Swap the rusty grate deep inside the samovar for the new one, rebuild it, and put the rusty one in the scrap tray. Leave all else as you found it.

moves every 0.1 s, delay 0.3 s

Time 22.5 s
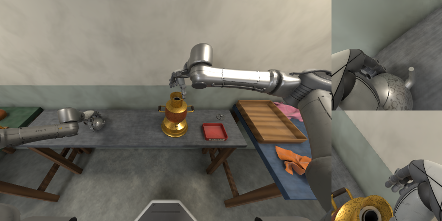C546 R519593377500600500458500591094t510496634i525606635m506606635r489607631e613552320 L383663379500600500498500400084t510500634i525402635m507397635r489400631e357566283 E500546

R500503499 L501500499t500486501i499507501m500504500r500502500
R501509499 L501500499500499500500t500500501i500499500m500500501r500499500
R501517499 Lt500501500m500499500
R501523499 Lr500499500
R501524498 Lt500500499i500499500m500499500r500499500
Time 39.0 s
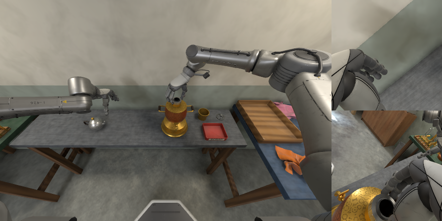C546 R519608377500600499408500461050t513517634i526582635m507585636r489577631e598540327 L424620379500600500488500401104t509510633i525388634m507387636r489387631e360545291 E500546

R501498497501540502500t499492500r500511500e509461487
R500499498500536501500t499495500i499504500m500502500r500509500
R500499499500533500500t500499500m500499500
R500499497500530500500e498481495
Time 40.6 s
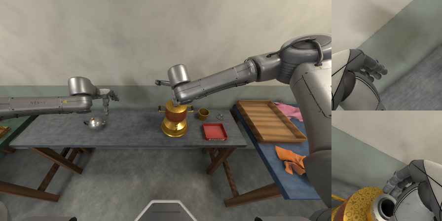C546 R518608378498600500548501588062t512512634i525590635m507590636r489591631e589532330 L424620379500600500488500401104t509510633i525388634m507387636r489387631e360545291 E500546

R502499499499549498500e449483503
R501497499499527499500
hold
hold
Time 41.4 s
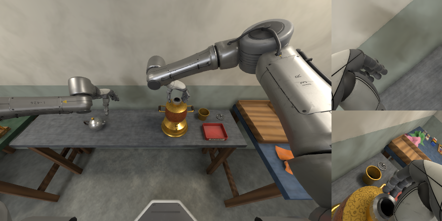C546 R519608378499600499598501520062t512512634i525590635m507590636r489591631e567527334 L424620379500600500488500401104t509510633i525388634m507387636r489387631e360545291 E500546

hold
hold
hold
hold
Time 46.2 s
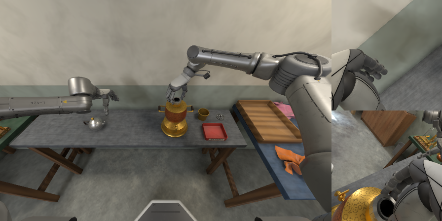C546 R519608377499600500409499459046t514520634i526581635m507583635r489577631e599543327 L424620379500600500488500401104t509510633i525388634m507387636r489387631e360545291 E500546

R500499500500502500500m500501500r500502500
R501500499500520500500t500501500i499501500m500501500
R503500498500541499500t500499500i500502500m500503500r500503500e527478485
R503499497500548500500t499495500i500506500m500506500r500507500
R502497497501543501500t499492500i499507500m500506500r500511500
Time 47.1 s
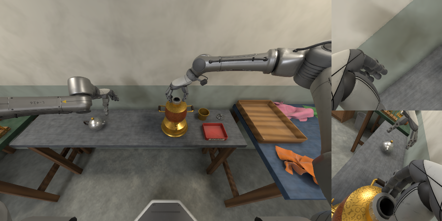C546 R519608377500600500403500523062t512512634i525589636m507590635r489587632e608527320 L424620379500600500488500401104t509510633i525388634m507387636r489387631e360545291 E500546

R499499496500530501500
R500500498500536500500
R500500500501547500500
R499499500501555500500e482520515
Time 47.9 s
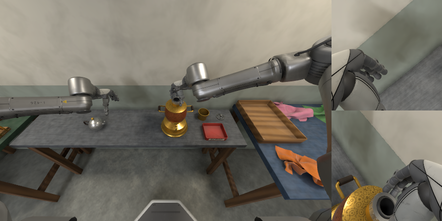C546 R519608377499600498479501598062t512512634i525590636m507590635r489591631e603530324 L424620379500600500488500401104t509510633i525388634m507387636r489387631e360545291 E500546

R500499500500559498500e444504517
R501499500499559498500e447505513
R502499500499559498500e443491508
R502499499499547499500e452481502
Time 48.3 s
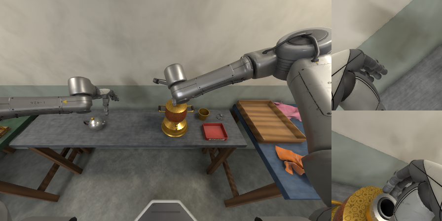C546 R518608378498600500558501581062t512512634i525590636m507590635r489591631e584531332 L424620379500600500488500401104t509510633i525388634m507387636r489387631e360545291 E500546

R501497498500524499500
hold
R502499498499501499500
hold
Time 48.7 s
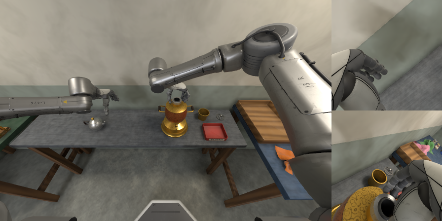C546 R519608378499600500597501522062t512512634i525590636m507590635r489591631e568526333 L424620379500600500488500401104t509510633i525388634m507387636r489387631e361545291 E500546

hold
hold
Rt501504500i500497500m500497500r500497500
R502498499500499500500t501505500i500495500m500495500r500495500
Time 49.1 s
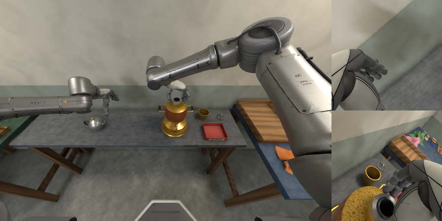C546 R519608378500600499598500520062t512512634i525590636m507590635r489591631e566526333 L424620379500600500488500401104t509510633i525388634m507387636r489387631e360545291 E500546

Rt501505500i500495500
Rt501504500i500495500m500495500r500495500
Rt501504500i500495500m500495500r500495500
Ri500495500m500495500r500495500
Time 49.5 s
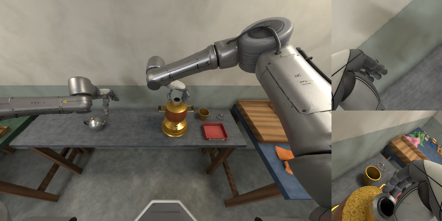C546 R519608378500600499598500521055t513515634i525587636m507586635r489587631e567526333 L424620379500600500488500401104t509510633i525388634m507387636r489387631e360545291 E500546

Rt500499500i500498500m500501500r500495500
Rt500509499i500495499m500498499r500496500
Rt501519497i499490498m500495499
R500500499501496501500t502527494i499486497m500492498
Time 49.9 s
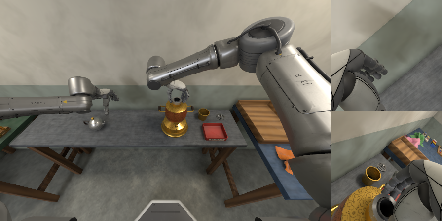C546 R519608378500600499598500521049t513517634i525582636m507583636r489581632e567526333 L424620379500600500488500401104t509510633i525388634m507387636r489387631e360545291 E500546

R500500499501477501500t502525494m500492498
R500499498500456501500t502525494i499484497m500490498r500498500
R500499498500444500500t502524495m500489498e538492493
R501500497500442501500t502524494
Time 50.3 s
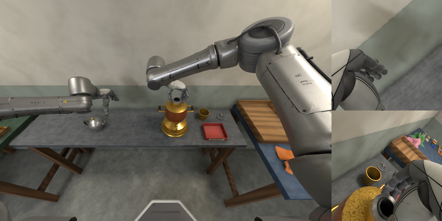C546 R519608378500600500597500526046t514520634i525582635m507584635r489578631e569525333 L424620379501600500488500401104t509510633i525388634m507387636r489387631e361545291 E500546

R501499497500441501500t502525494m500490498e549497487
R501500497500441501500t502525494
R502500497500441501500t502525494e551503482
R502500498500441502500t502525494
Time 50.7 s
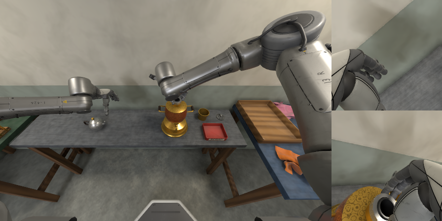C546 R518608378500600499551500586046t514520634i525581635m507583635r489576631e587522329 L424620379500600500488500401104t509510633i525388634m507387636r489387631e360545291 E500546

R503500498499441502500t502525494e535497482
R503500498499444501500t502525494
R502500499500458501500t502525494e502480492
R502500499500473502500t502525494
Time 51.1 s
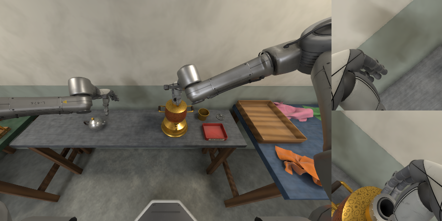C546 R518608377501600500469501595046t514520634i525581635m507583635r489576631e604522321 L424620379500600500488500401104t509510633i525388634m507387636r489387631e360545291 E500546

R502500499499481501500t502525494
R501500499499483500500t502525494
R501500502500484500500t501525494e480484503
R502500501500484500500t502525494e503513504
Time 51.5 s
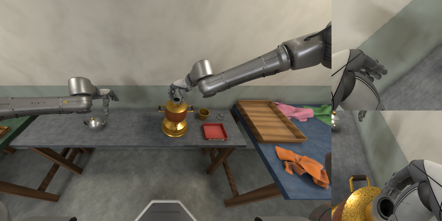C546 R519608377500600500424500565046t514520634i526581635m507583635r489576631e603513318 L424620379500600500488500401104t509510633i525388634m507387636r489387631e360545291 E500546

R502500500500481500500t502526494e518536506
R502500500500473500500t502526494e523555508
R503500500500467500500t502526494i498486497
R503500500499463500500t502526494
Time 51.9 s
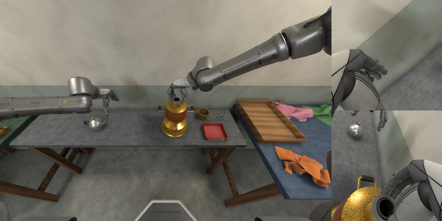C546 R519608378500600500411500545046t514520634i526581635m507583635r489576631e603515320 L424620379501600500488500401104t509510633i525388634m507387636r489387631e361545292 E500546

R502500501499455500500t502525494
R501500501499450500500t502525494
R500500500499465501500t502525494
R500500500499485500500t502525494i498485497
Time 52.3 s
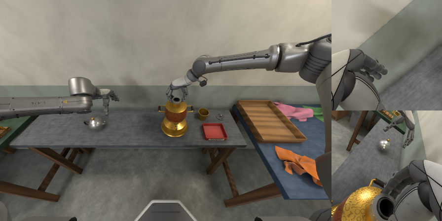C546 R519608377500600500400500499046t514520634i526581635m507583635r489576631e605535324 L424620379500600500488500401104t509510633i525388634m507387636r489387631e360545292 E500546

Rt502526494
Rt502525494
R500499499500500500500t502525494
Rt502526494
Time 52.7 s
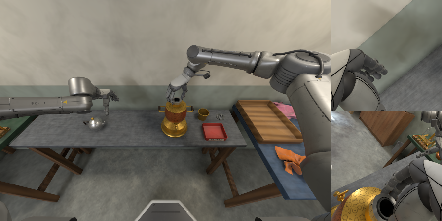C546 R519608377499600499409499459046t514520634i526581635m507583635r489576631e598542328 L424620379500600500488500401104t509510633i525388634m507387636r489387631e360545291 E500546

Rt502526494
R500499499t502526494
Rt502522495i498488497m500492498
Rt501509499i499495499m500497499
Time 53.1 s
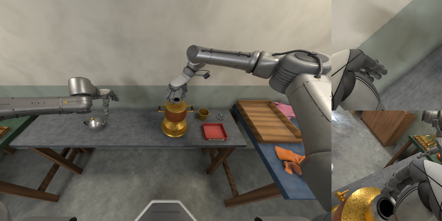C546 R519608377499600500409499459046t513519634i526581635m507583635r489576631e599542328 L424620379500600500488500401104t509510633i525388634m507387636r489387631e360545291 E500546

R500499500t500499500i500501500m500501500
Rr500501500
R501500500500501499500i500501500m500501500r500502500
R501500499500519499500t500501500i500501500m500501500
R502499498500541499500t500499500i500502500m500503500r500503500e527479485
R503498497500549500500t499495500i500506500m500506500r500507500
R502498497501544501500t499494500i499508500m500506500r500512500e515461485
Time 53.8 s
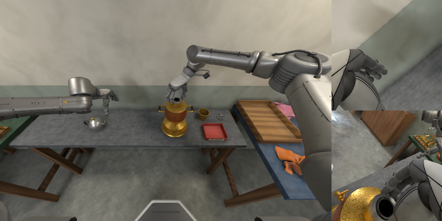C546 R519608377500600500408500462050t513517634i526583635m507584635r489578631e600541327 L424620379500600500488500401104t509510633i525388634m507387636r489387631e360545291 E500546

R500499498501539501500i499506500m499503500
R500498499501535501500t500498500i499502500e490453492
R500499497500532501500e496476495
R499499496500529500500i500499500e510511498
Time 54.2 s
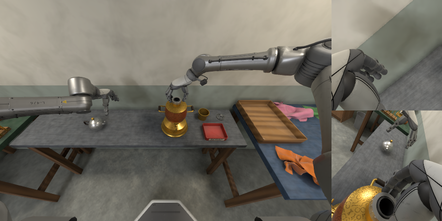C546 R519608378501600500403501523061t512512634i525590635m507590635r489587632e607525321 L424620379500600500488500401104t509510633i525388634m507387636r489387631e360545291 E500546

R500500496500529500500e518537501
R501500499501535501500e513542503
R500499500501547501500
R498499500501555500500
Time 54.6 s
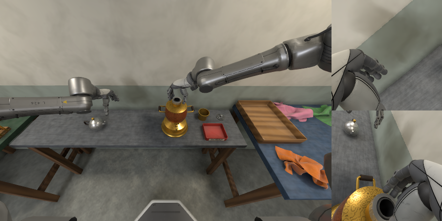C546 R519608377501600499422501563063t512511634i525590635m506590635r489590631e610525319 L424621379501600500488500401104t509510633i525388634m507387636r489387631e361545291 E500546

R498498500501559499500e465510521
R498499500500559499500
R499499500500560499500
R500500500500559499500e443497520
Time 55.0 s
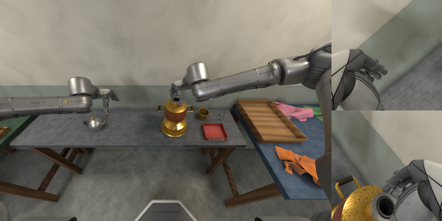C546 R519608377499600499479501598063t512511634i525590635m506590635r489590631e605534324 L424620379500600500488500401104t509510633i525388634m507387636r489387631e360545291 E500546

R500499500500559498500
R501498500499559498500e443495513
R502500499499559498500e440483508
R502498499499546498500e451474502
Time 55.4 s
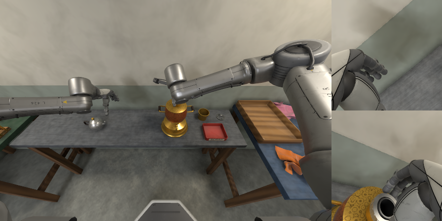C546 R518608378498600500559501581063t512511634i525590635m506590635r489590631e585534332 L424620379500600500488500401104t509510633i525388634m507387636r489387631e360545291 E500546

R501497499500524498500
hold
hold
hold
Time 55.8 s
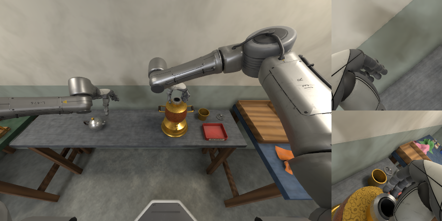C546 R519608378499600500597501522063t512511634i525590635m506590635r489590631e568527333 L424620379500600500488500401104t509510633i525388634m507387636r489387631e361545291 E500546

hold
Rt500502500i500498500m500498500r500498500
Rt501505500i500495500m500495500r500495500
Rt501505500i500495500
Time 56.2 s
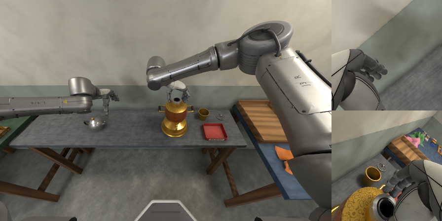C546 R519608378500600500598500521063t512511634i525590635m506590635r489590631e567528334 L424620379500600500488500401104t509510633i525388634m507387636r489387631e360545291 E500546

Rt501505500i500495500m500495500r500495500
Rt501504500i500495500m500495500r500495500
Rt501504500i500495500m501500500r500495500
Rt501504500i500495500m500501500r500495500
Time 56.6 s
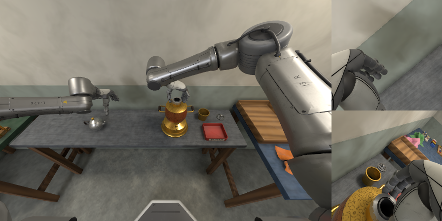C546 R519608378500600500598500521054t513516634i525585635m506586635r489586632e567527334 L424620379500600500488500401104t509510633i525388634m507387636r489387631e360545291 E500546

Rt500503500i500498500m500498500r500496500
Rt501513498i499493499m500494499
R501499498500496501500t502522495i499487497m500491498
R500499498500477501500t502525495i498485497e512495498
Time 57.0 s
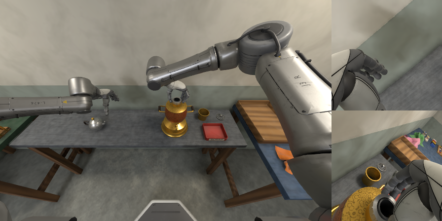C546 R519608378500600500598500521050t513519634i525582636m506586636r489580632e567527334 L424620379500600500488500401104t509510633i525388634m507387636r489387631e360545291 E500546

R500499498500456500500t502525495i498483497m500490498r500499500
R501499497500444500500t502524495r500498500
R501499497500441501500t501524494e548493489
R502499497500441501500t501524494
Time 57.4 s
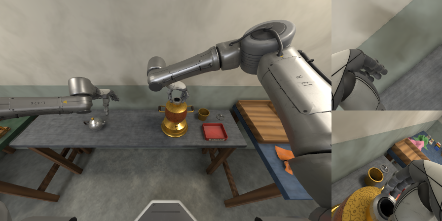C546 R519608378500600500591500541046t514521634i525582635m506584635r489578632e573525332 L424620379501600500488500401104t509510633i525388634m507387636r489387631e361545291 E500546

R502499497500441501500t501524494m500490498
R503499497500441501500t501524494e553503481
R503500497500441502500t501524494
R504500498500441501500t501524494e534496482
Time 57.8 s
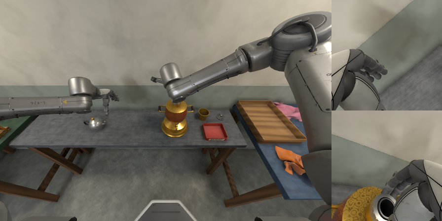C546 R518608377501600499532500595046t514521634i525582636m506584636r489577632e593524327 L424620379501600500488500401104t509510633i525388634m507387636r489387631e360545291 E500546

R504500498499444501500t501524494e518485486
R503500499499458501500t501524494r500496499e503480492
R503500500499473502500t501524494
R503500500500482501500t501524494
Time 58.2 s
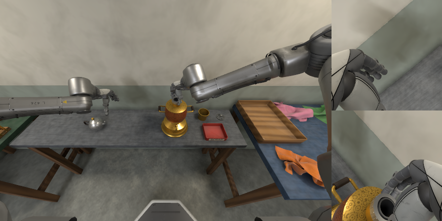C546 R518608377501600500451501587046t514521634i525582636m506584636r489577632e606521320 L424620379500600500488500401104t509510633i525388634m507387636r489387631e360545291 E500546

R502500499500484500500t501524494r500499500e476472501
R503500501500484500500t501524494e469469502
R503499502500484500500t500524494e479484503
R502500501500483500500t500524494
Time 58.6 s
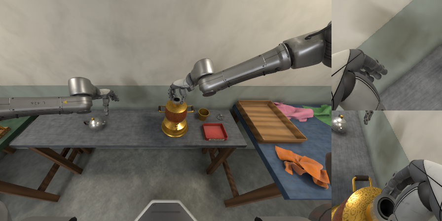C546 R519608377500600500421500561046t514521634i525582636m506584636r489575631e603512318 L424620379500600500488500401104t509510633i525388634m507387636r489387631e360545291 E500546

R502500501500475499500t500524494
R503500501499468500500t500525494r500501500
R504500501499463500500t500525494e508557513
R502499501499455500500t500525494e488548517
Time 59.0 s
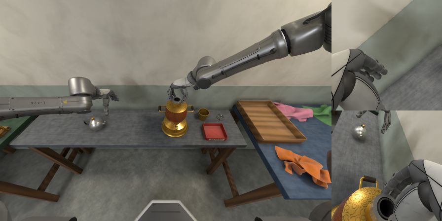C546 R520608378500600500408500539046t514520634i525581636m506583636r489575631e603516320 L424620379501600500488500401104t509510633i525388634m507387636r489387631e361545292 E500546

R501499501499449500500t500524494r500498499
R501499501499463501500t500524494r500497499
R500499500499484501500t500524494
Rt500524494
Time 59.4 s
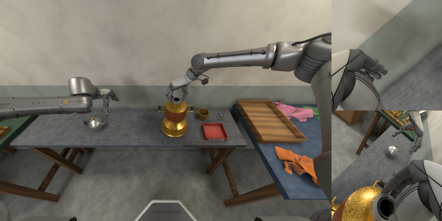C546 R520608377500600500402500482046t514521634i525581636m506584636r489576631e601536326 L424620379500600500488500401104t509510633i525388634m507387636r489387631e360545292 E500546

Rt500524494r500499500
R501499499500500500500t500525494
Rt500525494
Rt500525494
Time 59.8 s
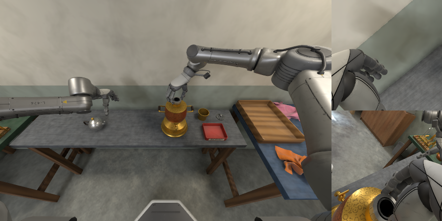C546 R519608377499600500409499460046t514521634i525581636m506584636r489574631e598539328 L424620379500600500488500401104t509510633i525388634m507387636r489387631e360545291 E500546

R500499499t500525494
Rt500522495i499486497m500491498r500499500
Rt500510498i499494499m500496499r500499500
R500499500t500499500i500501500m500501500r500501500
R500499500499500499500
Ri500501500m500501500r500502500
R501499500500517499500t500500499i500501500m500501500
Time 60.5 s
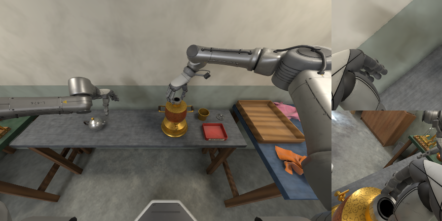C546 R520608377499600500409499459047t514520634i525581636m506584636r489574631e598538327 L424620379500600500488500401104t509510633i525388634m507387636r489387631e360545291 E500546

R502500499500540500500t500499500i500502500m500502500r500502500e524477486
R503499498500549500500t499495500i499506500m500505500r500507500
R502497497500544501500t499493501i499508500m500506500r500512500
R499498498501538501500i499506499r500512500e495452489
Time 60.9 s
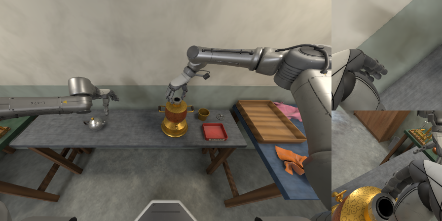C546 R520608377501600500401501483051t513518633i526584636m506586636r489577631e603534324 L424621378501600500488500401104t509510633i525388634m507387636r489387631e360545291 E500546

R499499499501533501500i500502499m500501499
R500498499501527500500i500499500e474452494
R500498497500521500500m500499500
R500500495499518501500
